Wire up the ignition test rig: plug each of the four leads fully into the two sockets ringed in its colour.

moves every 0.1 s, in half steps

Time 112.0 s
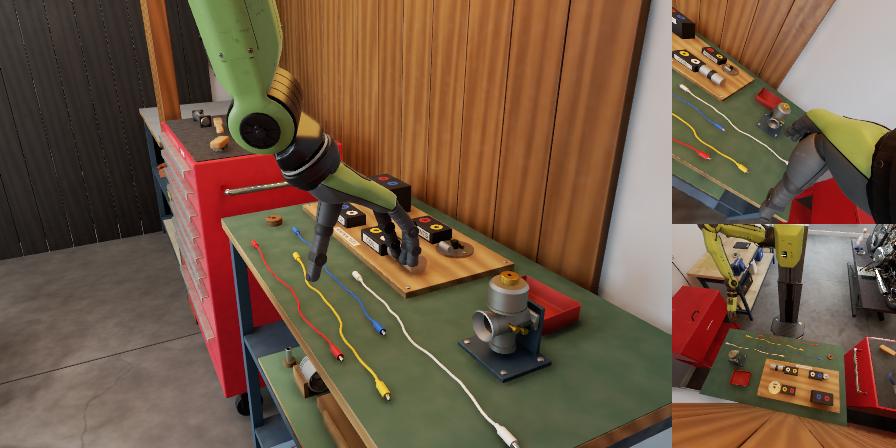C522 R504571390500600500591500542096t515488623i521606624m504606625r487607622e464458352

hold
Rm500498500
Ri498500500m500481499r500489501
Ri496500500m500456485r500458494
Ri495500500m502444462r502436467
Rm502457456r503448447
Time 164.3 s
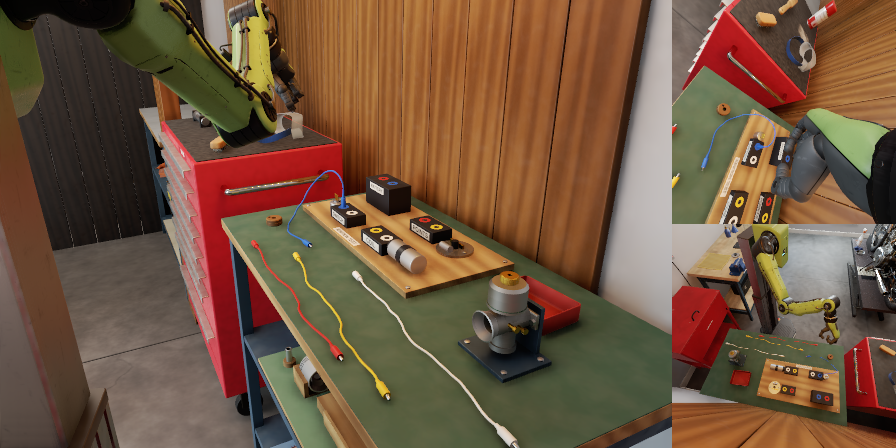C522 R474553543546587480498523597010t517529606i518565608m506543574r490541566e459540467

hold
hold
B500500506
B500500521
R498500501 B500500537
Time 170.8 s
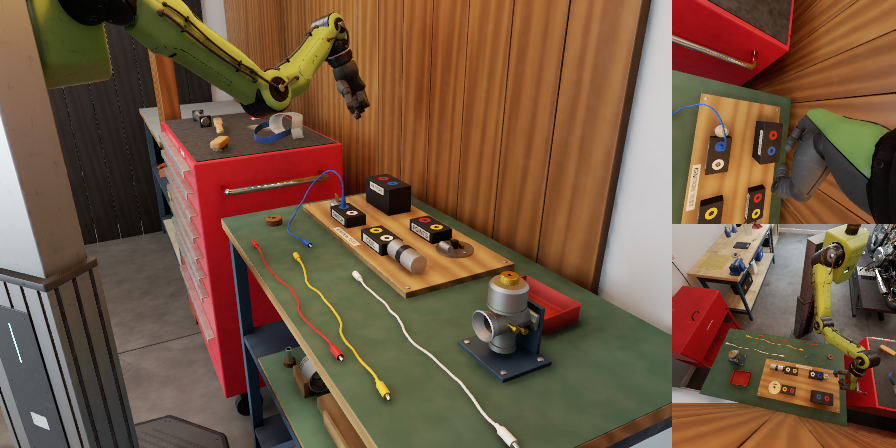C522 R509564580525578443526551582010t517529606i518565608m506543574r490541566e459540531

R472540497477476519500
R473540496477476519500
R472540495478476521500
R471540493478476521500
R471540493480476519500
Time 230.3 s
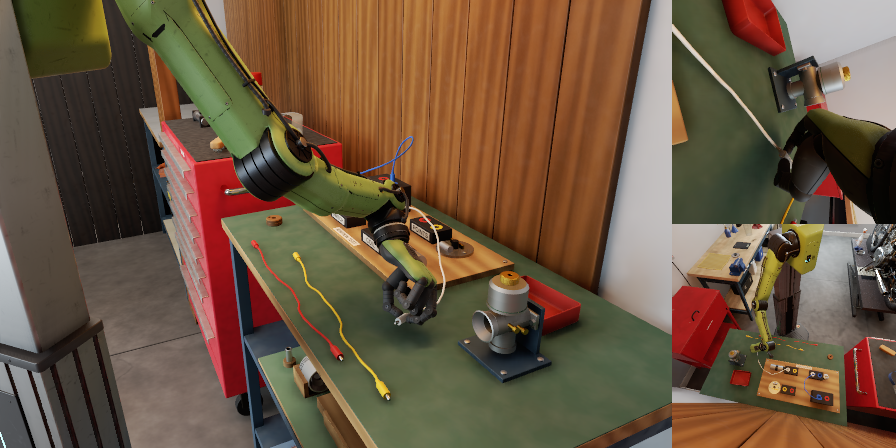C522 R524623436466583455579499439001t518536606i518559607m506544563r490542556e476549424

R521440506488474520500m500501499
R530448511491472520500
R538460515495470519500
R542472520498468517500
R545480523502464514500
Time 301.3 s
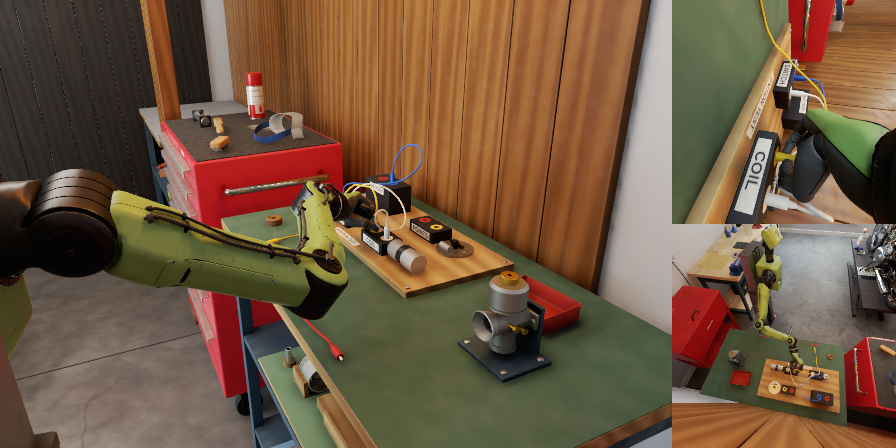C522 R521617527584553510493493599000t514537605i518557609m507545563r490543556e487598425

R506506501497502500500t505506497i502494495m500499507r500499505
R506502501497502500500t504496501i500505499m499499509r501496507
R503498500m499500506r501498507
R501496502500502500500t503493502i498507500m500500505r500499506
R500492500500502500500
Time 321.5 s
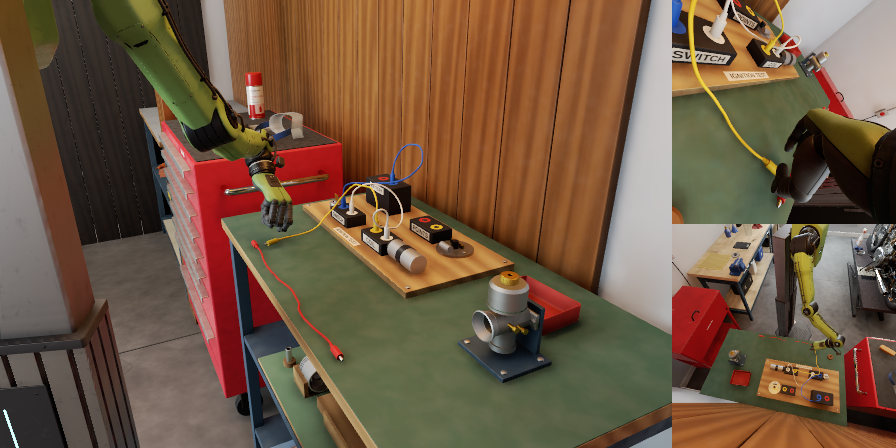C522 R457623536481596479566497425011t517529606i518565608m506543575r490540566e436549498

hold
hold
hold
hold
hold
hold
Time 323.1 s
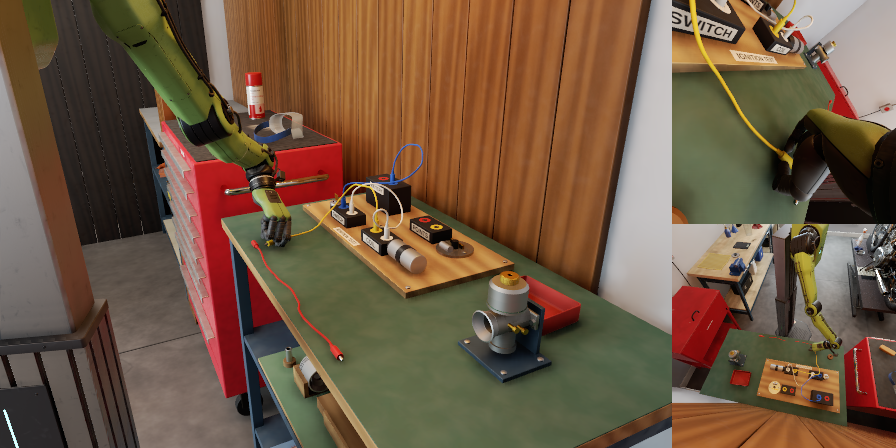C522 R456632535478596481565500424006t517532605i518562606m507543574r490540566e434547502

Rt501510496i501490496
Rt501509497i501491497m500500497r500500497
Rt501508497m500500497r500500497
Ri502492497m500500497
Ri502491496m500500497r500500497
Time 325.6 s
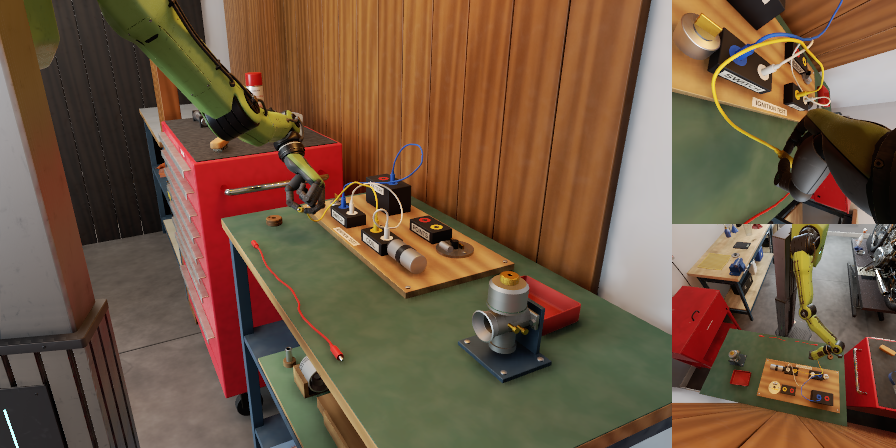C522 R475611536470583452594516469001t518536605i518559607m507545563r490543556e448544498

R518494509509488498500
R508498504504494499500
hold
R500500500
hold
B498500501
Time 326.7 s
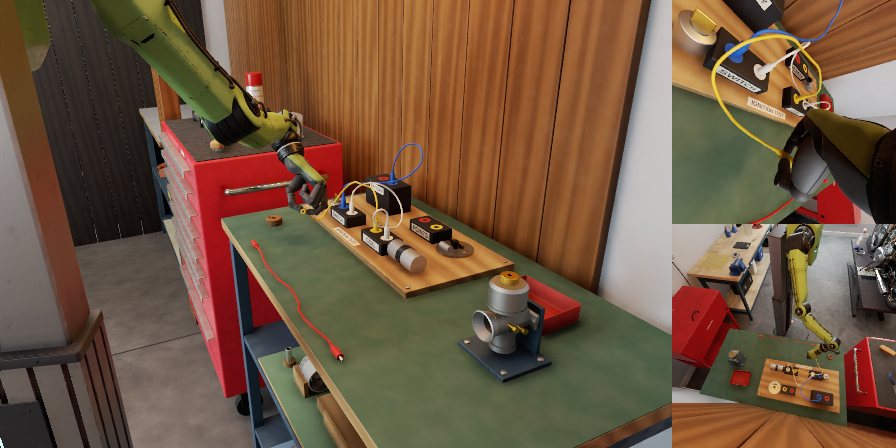C522 R475611530475585453596516479001t518536605i518559607m507545563r490543556e449544487

B445499522
B438499523
B434498527
R499498498 B431498528
B429498528
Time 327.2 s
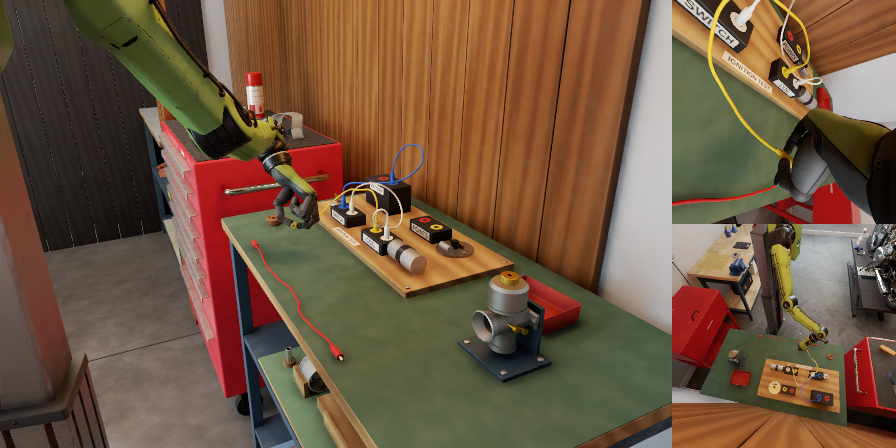C522 R471611507480585451598516488001t518536605i518559607m507545563r490543556e449544463

B429498527
B430498527
B433498526
B437499524
B443499522
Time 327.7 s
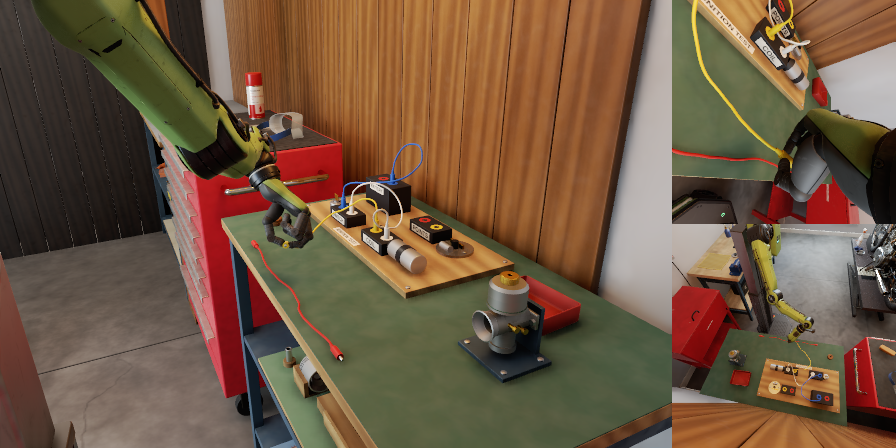C522 R470611481484585449599517497001t518536605i518559607m507545563r490543556e452544435

B450499520
R500502503 B458499518
R500502503 B467499513
B478500508
B488500503
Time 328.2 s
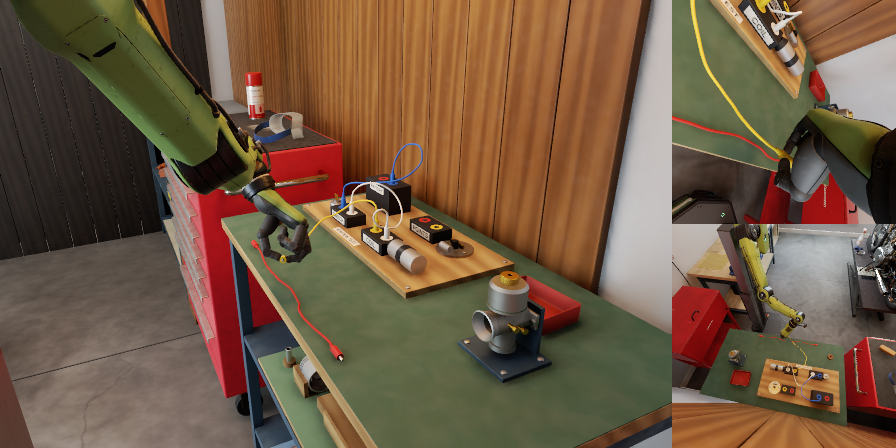C522 R470611466487585449599517503001t518536605i518559607m507545563r490543556e455544419

hold
hold
hold
hold
hold
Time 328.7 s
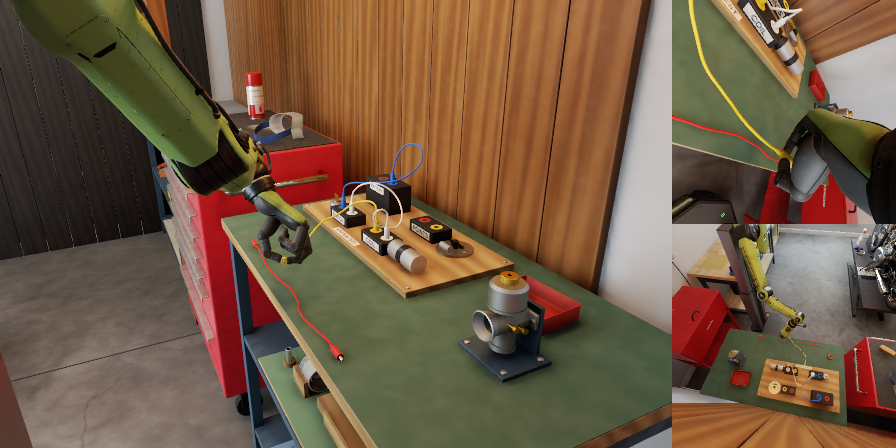C522 R471611466487585448599516503001t518536605i518559607m507545563r490543556e455544419

hold
hold
hold
R514500498498490501500
R530498499497480503500
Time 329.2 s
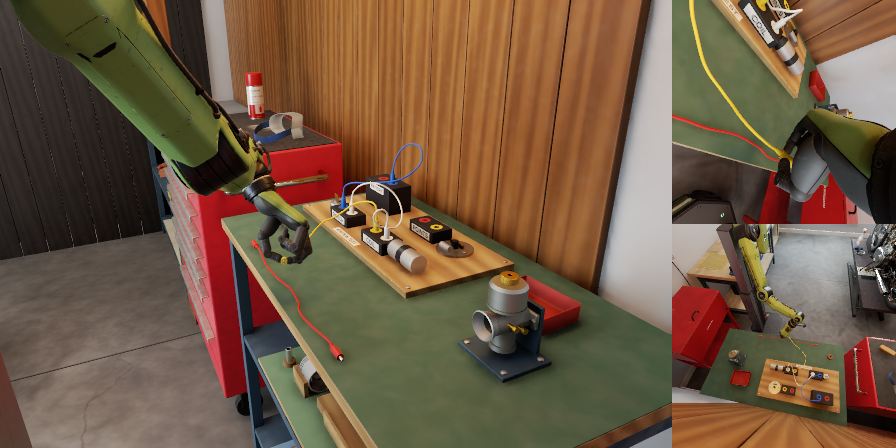C522 R471611466488584448598517505001t518536605i518559607m507545563r490543556e456544418

R546498499495472504500
R551498502495468504500
R557500502497464503500
R555502507498462501500
R553502511500462500500
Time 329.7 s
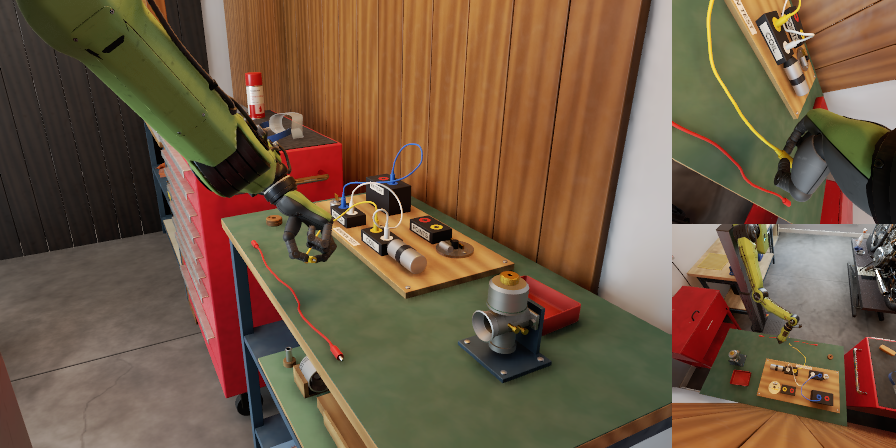C522 R485611466502582443592520533001t518536605i518559607m507545563r490543556e463543414

R551504515504462499500
R547506519509462498500
R541510521513462497500
R538512523516464497500
R533516524517464499500t501503499i501495497
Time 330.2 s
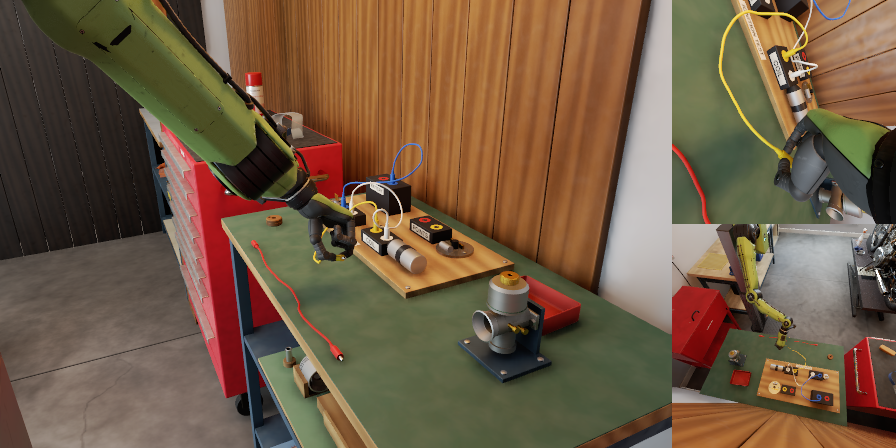C522 R498613472521586454576515563001t518536605i518559607m507545563r490543556e471542407

R528522524521466501500
R522528521523468502500
R517538514522468505500t500505498i501494497
R513546510522468508500t500504498i501495497
R508548504520472509500t500505498i501494497
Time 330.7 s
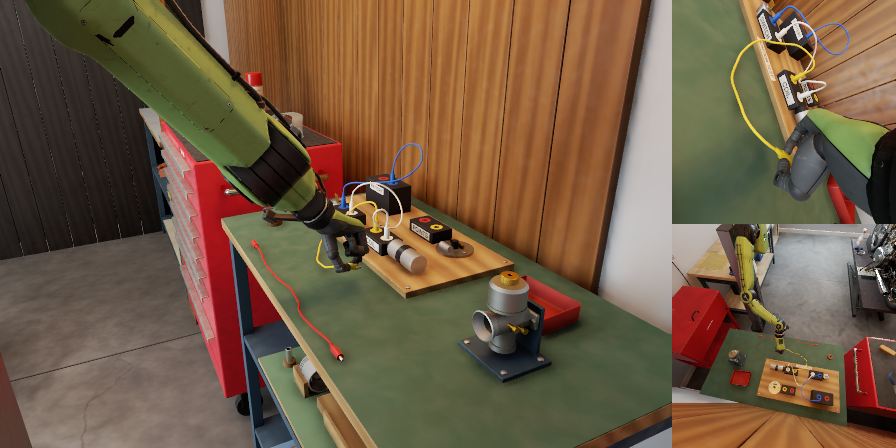C522 R504622477529593478554503584001t518536606i518558607m507545563r490543556e476542400

R503544500516478510500t500506497i501493496
R498540501508486506500t500505498i501494497
R498536501501494504500t500503499i501496498
R498520501
R500506500
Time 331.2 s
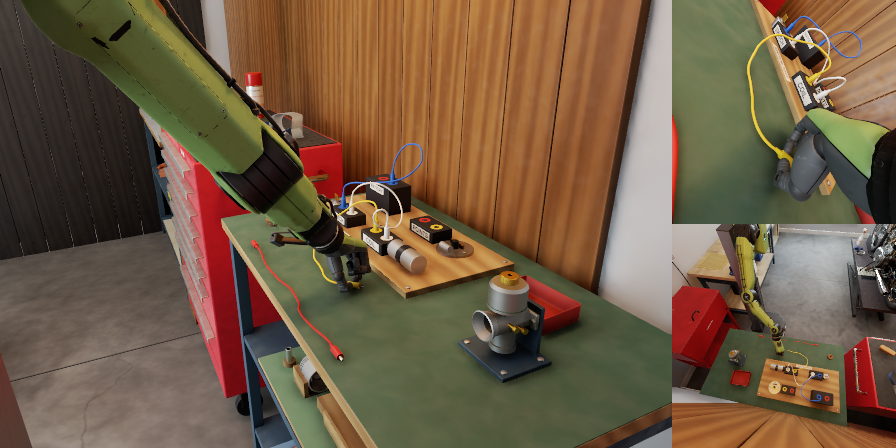C522 R504631478526596487544500590001t518536606i519558607m507545563r490543556e474544400

hold
hold
Rt500503499
Rt500501499i500498499
Rt500499500i500501500
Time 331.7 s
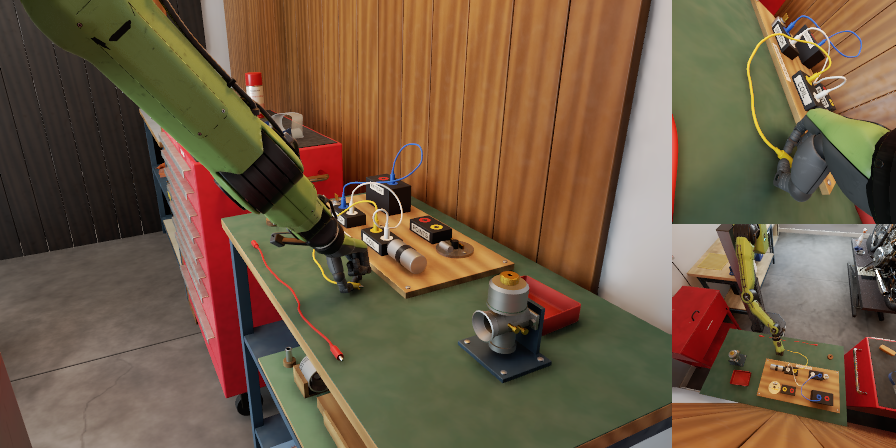C522 R504631478525596487544500590001t518535606i519558607m507545563r490543556e474544400

Rt500498500i500502500
Rt500497501i500503500
Rt500496501i500504500
Rt500496500m500499502r500499502
Ri499503500m500499505r500499505
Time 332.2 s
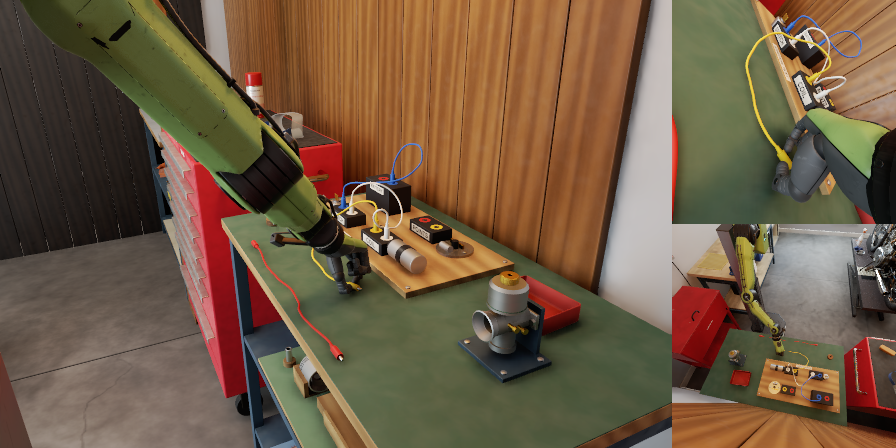C522 R504631478526596487544500590008t518531607i519563607m507545563r490543556e474544400

Rm500498507r500499505
Rm500499507r500499506
Rt500499500m500500506r500499505
Rm500500504r500499504
Rr500499503
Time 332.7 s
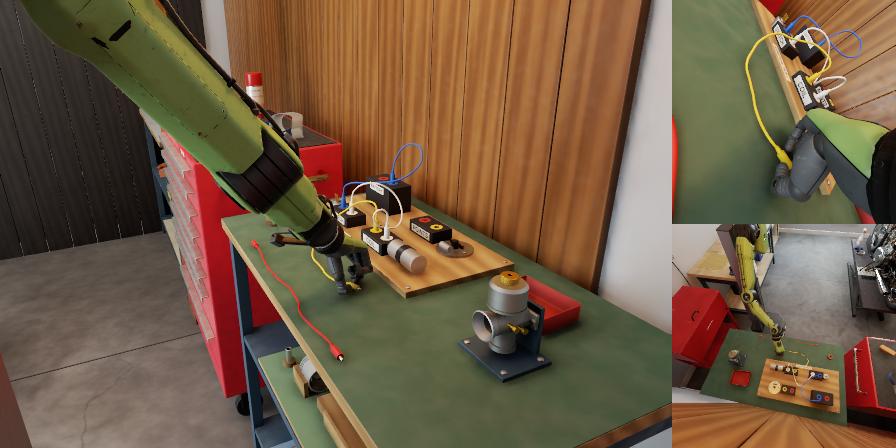C522 R504631478526596487544500590010t518529606i518564607m507543573r490540565e474544400

Rm500500502
Rr500500501
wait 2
R500480500502500499500
R500460500505500496500
R500444500500496490500
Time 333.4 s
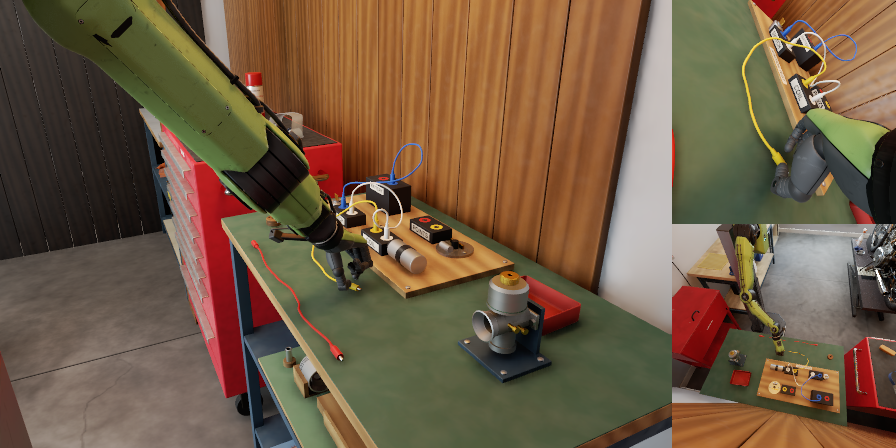C522 R504627478527596489544498590010t518529606i518565607m507543574r490540566e477543398

R497440500493492485500
R493438504483486480500
R485444504478484477500
R479448507475482479500
R474452506473482480500
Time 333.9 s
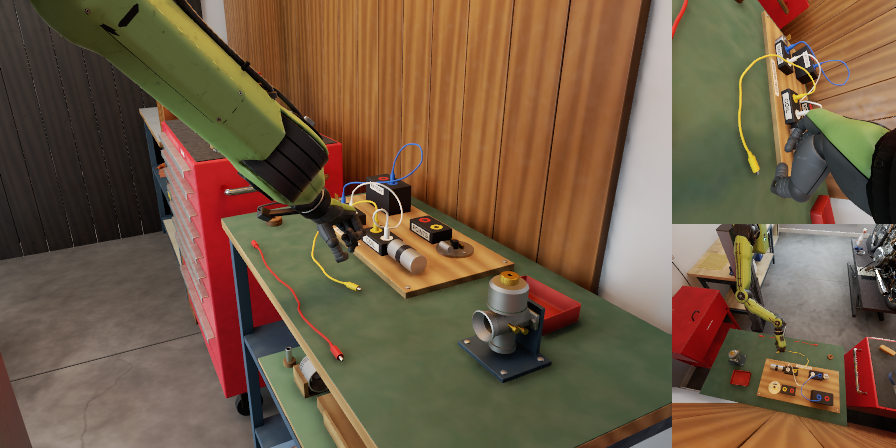C522 R503612478544588480533505594010t518529606i518565607m507543574r490540566e482540396

R465452508473480483500
R455450511474478485500
R443450516474474488500
R431448521475474492500
R424452521479474497500
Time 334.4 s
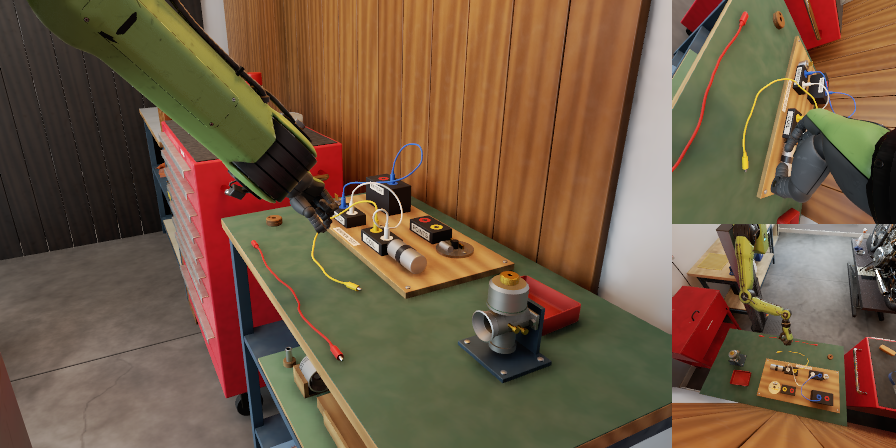C522 R491598481559576472515524596010t518529606i518565607m507543574r490540566e477541402

R423456520483476498500
R433466516488480502500
R446474513491486502500
R469486510
R488496505498498501500
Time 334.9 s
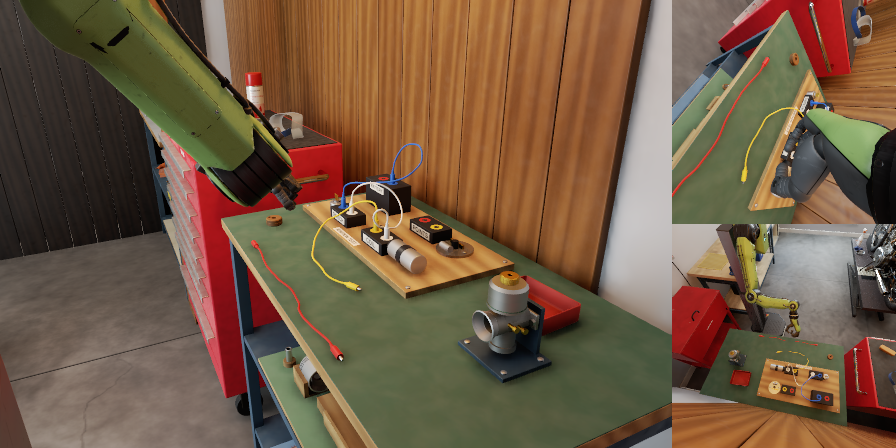C522 R476590486563573474500533594010t518529606i518565607m507543574r490540566e470544406

hold
hold
hold
hold
B502500498
B508500494
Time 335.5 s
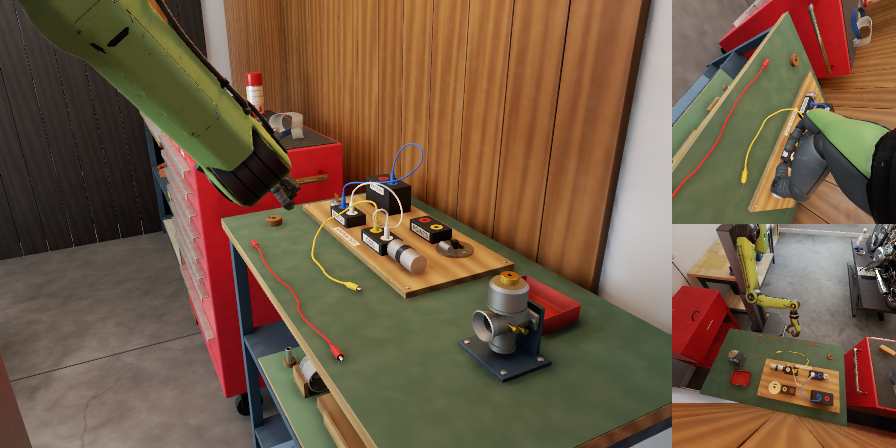C522 R476590486563574474500533594010t518529606i518565607m507543574r490540566e470544407

R500500500 B518500488
B528500481
B537499474
R499502506 B546499467
B553498463
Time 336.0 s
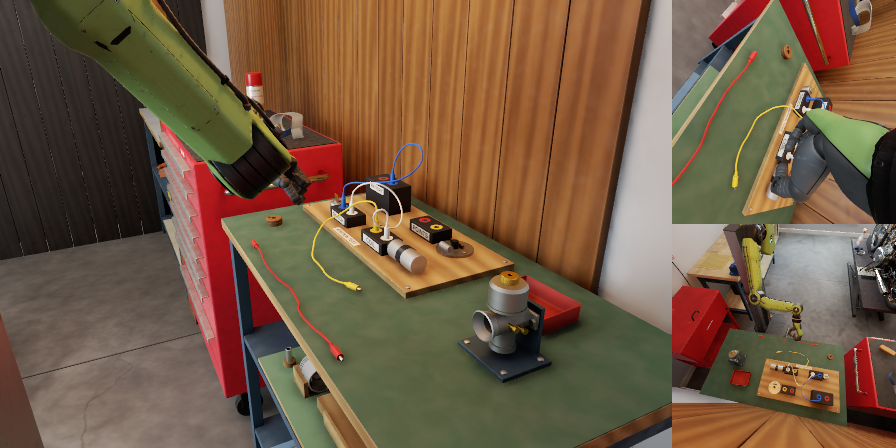C522 R481590494561574470507533594010t518529606i518565607m507543574r490540566e469544415

B559498460
B564497457
B569497455
B571497452
B572497452
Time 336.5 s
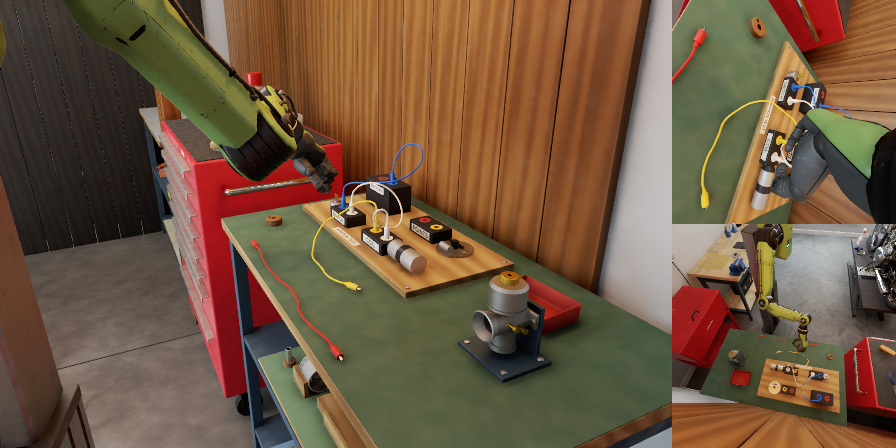C522 R494590511555573461521533592010t518529606i518565607m507543574r490540566e470544435

B572497451
B571497452
B568497454
B565497456
R500500497 B559497460
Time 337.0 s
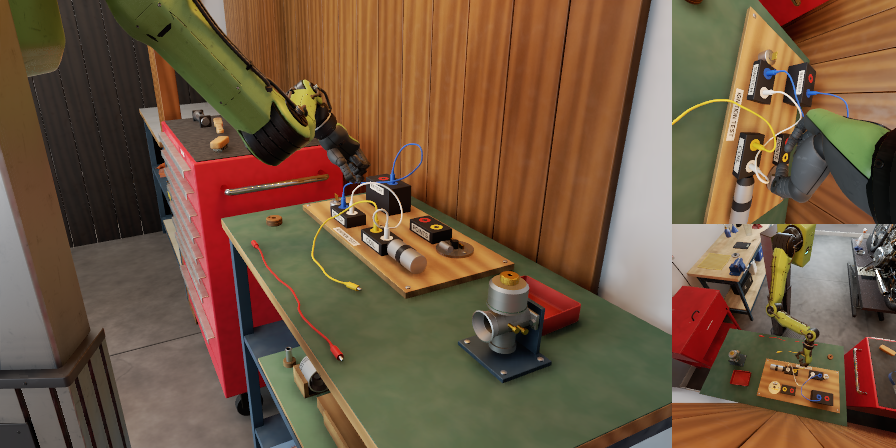C522 R511590526548573452537533587010t518529606i518565607m507543574r490540566e474544455

B553498465
B545498471
B537499477
B528499482
R499498498 B518499489
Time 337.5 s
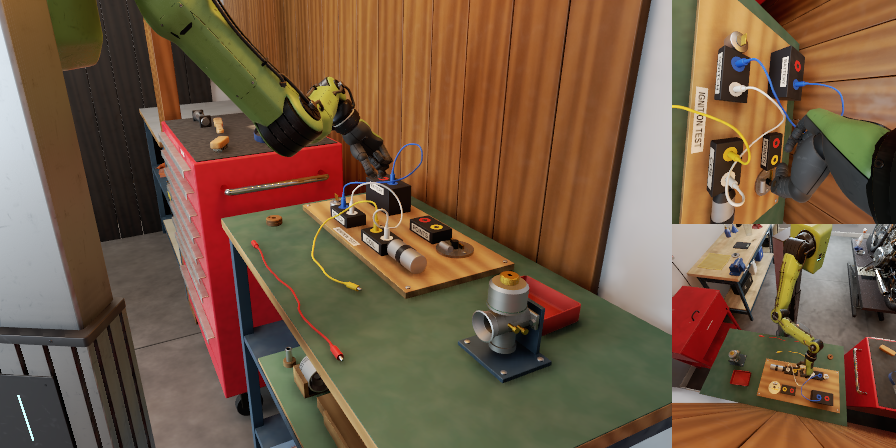C522 R522591534542573447546533582010t518529606i518565607m507543574r490540566e478544467

B508499493
B502499491
B500499475
R499498496 B500499456
B500499442
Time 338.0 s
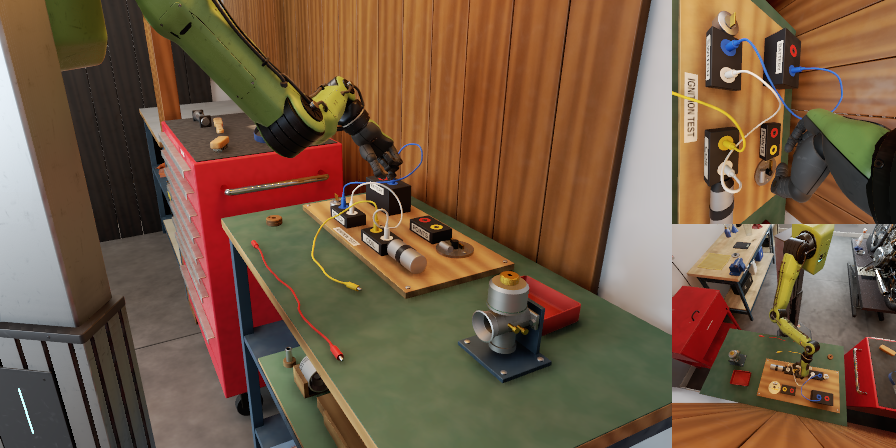C522 R528590526539573444551533579010t518529606i518565607m507543574r490540566e480544463

R503502497 B500499439
R502500499 B500499445
B500499461
B500499480
R498498504
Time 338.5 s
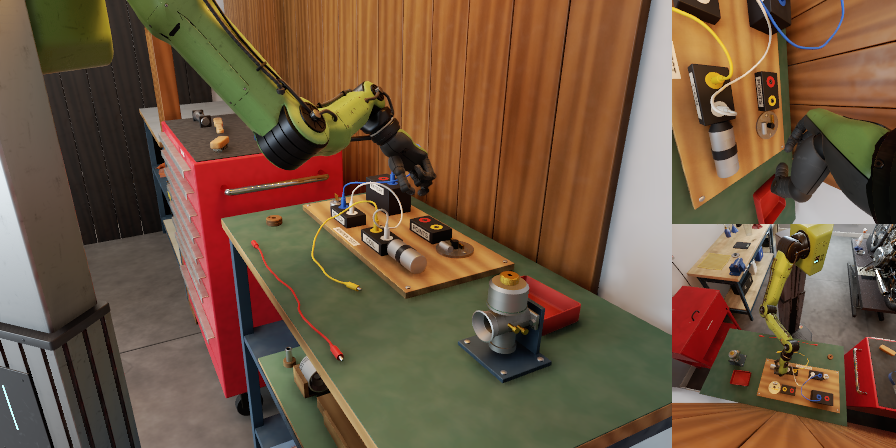C522 R539590500529574439564533570010t518529606i518565607m507543574r490540566e481544446

R499498506
R500500503
hold
hold
hold
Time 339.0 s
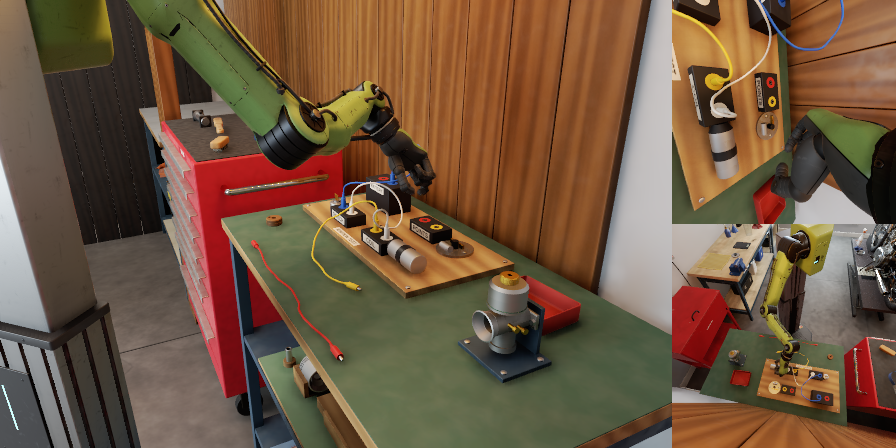C522 R539590501529574439563533570010t518529606i518565607m507543574r490540566e481544447

hold
hold
R500506500e500508500
R500518500e500520500
R500528500e500528500
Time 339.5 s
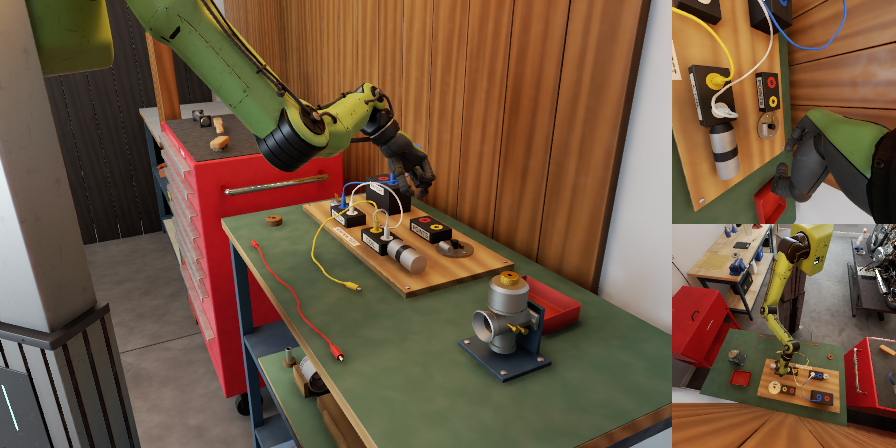C522 R539592501529574439564533570010t518529606i518565607m507543574r490540566e481546447

R500524500e500524500
hold
hold
hold
hold
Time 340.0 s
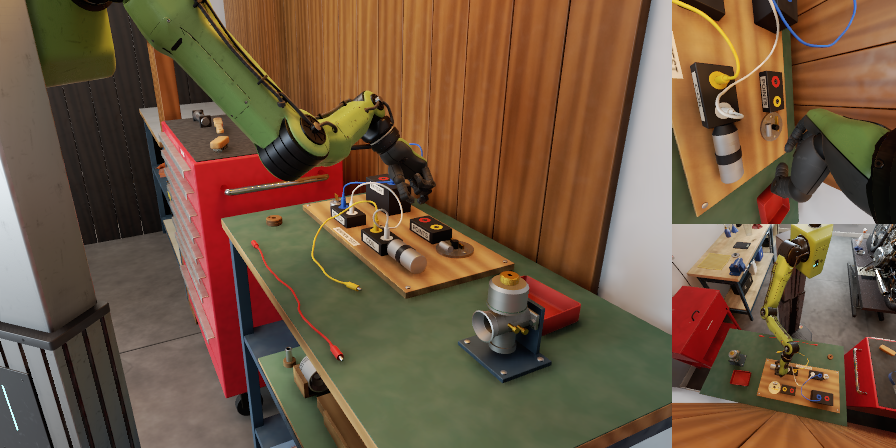C522 R539595501529574439564533570010t518529606i518565607m507543574r490540566e481549447

hold
R498500494493494501500
R496498485486486502500
R492494478480478501500
R488492473477474501500
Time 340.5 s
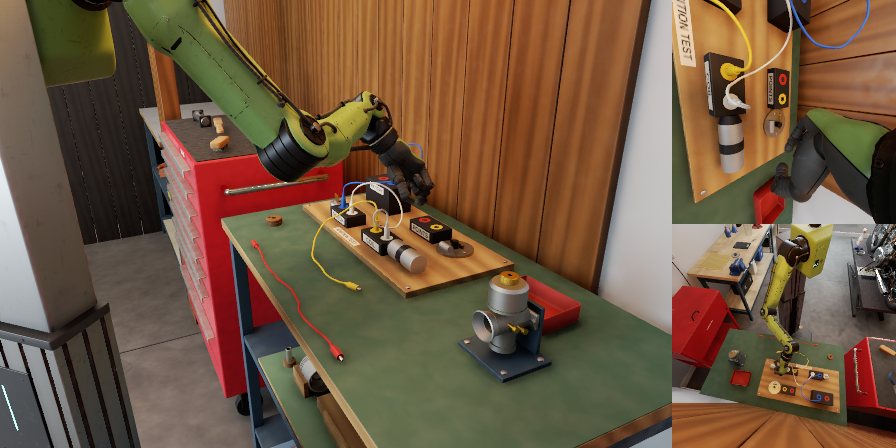C522 R539594499534568435557540572010t518529606i518565607m507543574r490540566e481549445

R486494470474474503500
R486494470474472503500
R484496472474472503500
R481496474473472505500
R477498475474472506500
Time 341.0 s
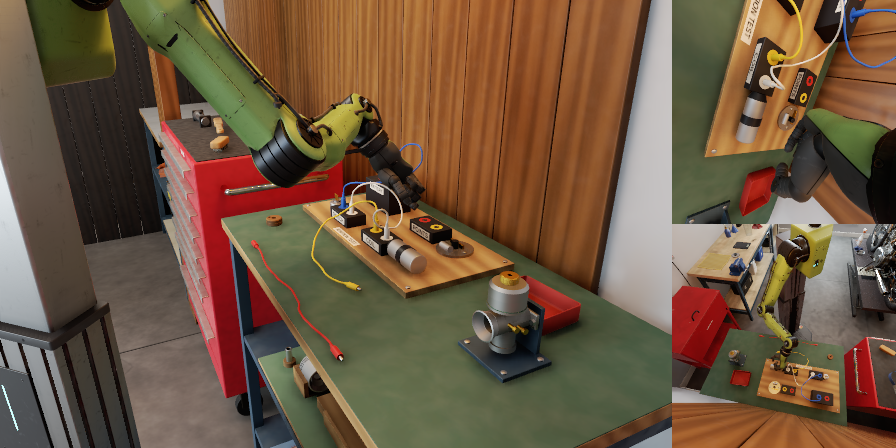C522 R535592491549554432537558573010t518529606i518565607m507543574r490540566e480549439

R475500476474470506500
R474504478475470508500
R472508482474472509500
R472512485475472510500
R471516487476472512500
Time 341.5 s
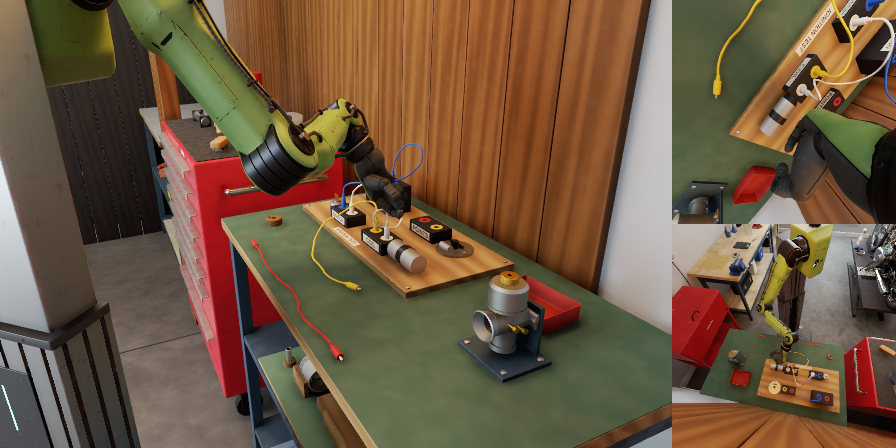C522 R529593486564543436514576564010t518529606i518565607m507543574r490540566e476550434

R471520493477472514500
R471524496476472515500
R472528497477472516500
R474528500477474516500
R473528505478474518500
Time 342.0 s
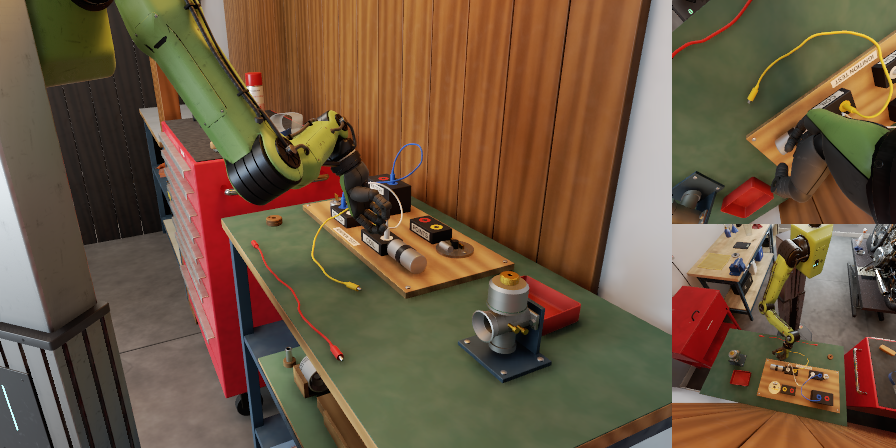C522 R522600485573540445488587547010t518529606i518565607m507543574r490540566e471554434

R472526507478472518500
R472528507478472518500
R472526507480474519500
R472524507480474519500
R472522507480474519500
